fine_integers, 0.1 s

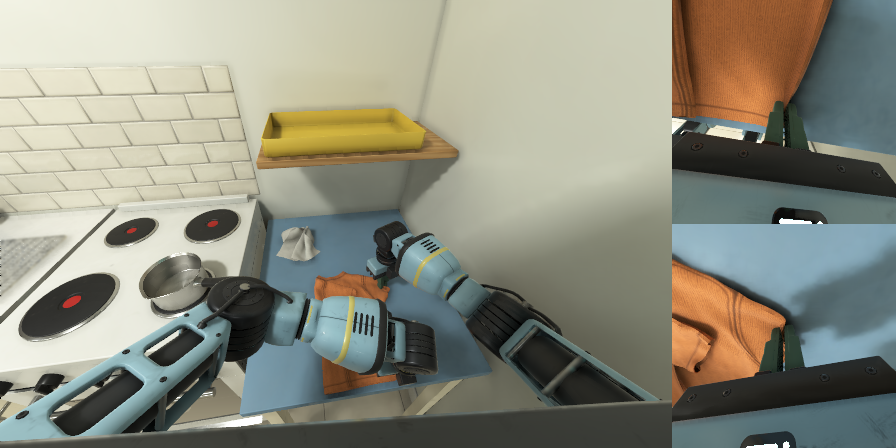R 535 -179 815, -5 0 -100, 40 -92 -2, 5. L 294 -154 816, 17 0 -99, 9 -100 1, 4. Base. Head -3 40. Camera 101 -4 1448, 76 -4 -64, -5 -100 0
53512,-17942,81511,-30687,-6327,849,465,29356,-15359,81567,31236,1395,2715,405,0,0,0,-482,7002

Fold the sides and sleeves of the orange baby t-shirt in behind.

53336,-17702,81298,-30678,-6348,856,645,29372,-15019,81365,31265,1415,2742,639,-7,11,1,-475,6999
